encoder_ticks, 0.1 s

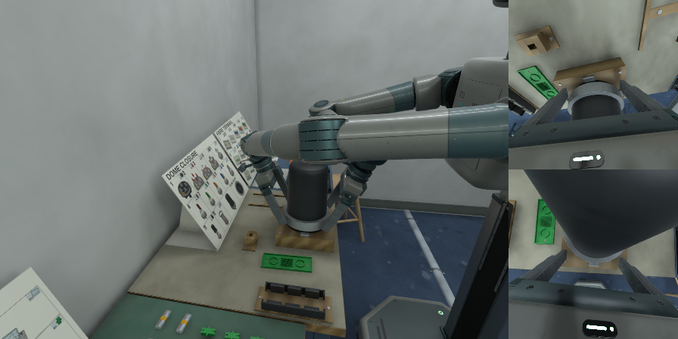R joints 77 11 -102 127 -131 100 122, 464 14 81, 42 -3 -91, -8 -100 0, 128. L joints 87 4 -109 59 -64 89 -133, 603 1 81, -43 4 -90, -9 -100 -1, 128. Torso joints 738. Base. Camera 522 797 601, 21 -89 -41, -98 -21 -4
2919,2168,886,3493,561,3188,3431,128,3033,2089,811,2722,1317,3062,536,128,738,0,0,2048

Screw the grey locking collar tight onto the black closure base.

2944,2201,874,3534,556,3145,3360,128,3044,2130,818,2761,1332,3032,615,128,739,0,0,2048
